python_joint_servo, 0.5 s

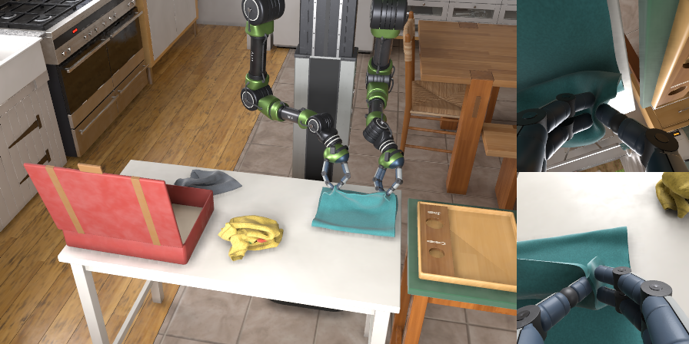R joints -54 -12 110 -8 -40 134, 416 91 93, 70 -1 -71, -5 -100 -3, 1, tips 0 -19 144, 12 0 145, -12 0 144. L joints 1 -35 122 -62 -38 -70, 417 285 93, 70 -1 -71, 35 88 33, 1, tips 0 1 143, 12 -16 146, -12 -17 144. Torso joints 652. Base. Camera 2027 173 1232, -81 -18 -56, -20 98 -1
right.servo_j([-0.944, -0.217, 1.927, -0.135, -0.700, 2.331])
right.gripper.move(0.001)
right.move_thumb(0.000, -0.019, 0.144)
right.move_index(0.012, 0.000, 0.145)
right.move_middle(-0.012, 0.000, 0.144)
left.servo_j([0.018, -0.610, 2.126, -1.083, -0.665, -1.222])
left.gripper.move(0.001)
left.move_thumb(0.000, 0.001, 0.143)
left.move_index(0.012, -0.016, 0.146)
left.move_middle(-0.012, -0.017, 0.144)
torso.move(0.652)
base.move(0.000, 0.000, 0.000)

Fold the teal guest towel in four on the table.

right.servo_j([-1.069, -0.270, 1.797, -0.469, -0.513, 2.633])
right.gripper.move(0.000)
right.move_thumb(0.000, 0.009, 0.130)
right.move_index(0.012, -0.021, 0.133)
right.move_middle(-0.012, -0.019, 0.133)
left.servo_j([0.024, -0.674, 1.966, -1.505, -0.571, -0.700])
left.gripper.move(0.000)
left.move_thumb(0.000, -0.023, 0.126)
left.move_index(0.012, 0.008, 0.135)
left.move_middle(-0.012, 0.001, 0.137)
